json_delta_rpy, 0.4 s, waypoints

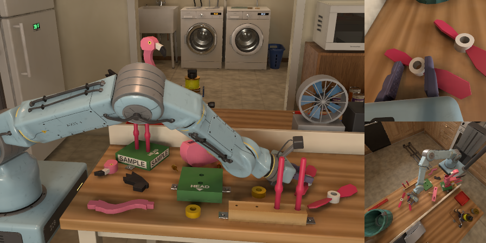R 817 102 24, 90 20 -38, 22 -98 0, 39. Base. Camera 596 -772 518, -11 92 -37, 99 11 -1

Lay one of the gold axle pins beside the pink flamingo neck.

{"arm": {"position": {"x": -6.8, "y": -3.1, "z": 4.0}, "rotation": {"roll": 0.0, "pitch": -0.2, "yaw": 0.0}, "grip": 0.55}, "base": {"forward": 0.0, "left": -0.1, "turn_left": 0.0}}
